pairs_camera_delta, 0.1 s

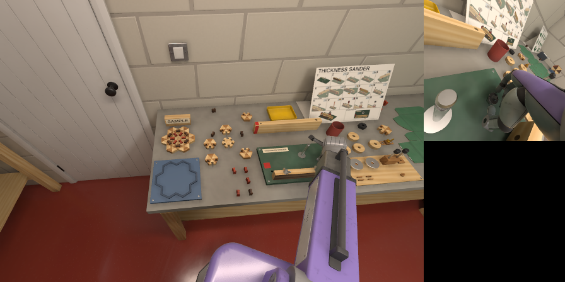R 540 75 950, -2 60 80, 80 -47 38, 16, tips 18 23 105, 17 73 105, 6 36 87, -8 31 78, -18 32 71. Base. Camera 831, 0 -60 -80

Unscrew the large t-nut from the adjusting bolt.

position x=+0 y=-1 z=+0 rotation rx=-0.5 ry=+18.2 rz=+22.8 thumb thumb_x=+0 thumb_y=+0 thumb_z=+0 index index_x=+0 index_y=+0 index_z=+0 middle middle_x=+0 middle_y=+0 middle_z=-1 ring ring_x=+0 ring_y=+0 ring_z=+0 little little_x=+0 little_y=+0 little_z=+0 | base forward=+0 left=+0 turn_left=+0.0
